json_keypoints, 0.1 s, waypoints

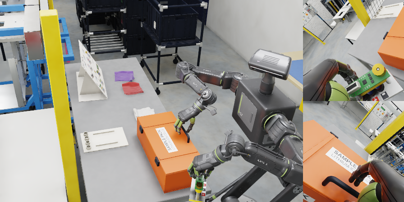R 402 -65 163, 13 2 -99, 99 9 13, 36, tips 15 21 124, 23 72 126, 6 72 125, -10 40 66, -22 39 59. L 470 339 260, 0 0 -100, -91 40 0, 26, tips 15 -29 124, 25 -69 125, 7 -70 125, -10 -43 56, -22 -42 51. Base. Camera 922 1227 1257, -21 -81 -55, -97 23 3
{"right": {"points": [386.8, -66.9, 282.1, 374.8, -67.6, 159.4, 430.0, -62.4, 166.7], "thumb": [14.7, 21.1, 124.5], "index": [23.4, 72.0, 125.6], "middle": [6.2, 72.0, 125.2], "ring": [-9.7, 40.4, 66.0], "little": [-21.6, 39.4, 59.4]}, "left": {"points": [470.0, 339.0, 379.6, 448.8, 348.0, 259.7, 490.6, 329.6, 259.6], "thumb": [15.5, -28.8, 124.0], "index": [24.7, -69.3, 125.4], "middle": [7.1, -69.6, 125.2], "ring": [-10.3, -43.1, 56.1], "little": [-21.9, -41.7, 50.7]}, "base": [0.0, 0.0, 0.000]}

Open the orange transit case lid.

{"right": {"points": [385.5, -66.6, 274.0, 374.3, -67.1, 151.2, 430.4, -61.8, 159.3], "thumb": [14.5, 21.3, 124.4], "index": [23.5, 72.4, 125.6], "middle": [6.3, 72.1, 125.3], "ring": [-9.7, 40.4, 66.5], "little": [-21.5, 39.4, 59.5]}, "left": {"points": [469.3, 339.2, 381.6, 455.1, 344.8, 261.6, 484.2, 332.4, 261.7], "thumb": [19.7, -63.0, 108.8], "index": [21.1, -51.1, 120.2], "middle": [5.8, -52.2, 118.2], "ring": [-10.6, -42.6, 55.7], "little": [-21.5, -41.7, 50.6]}, "base": [0.3, -0.5, 0.000]}
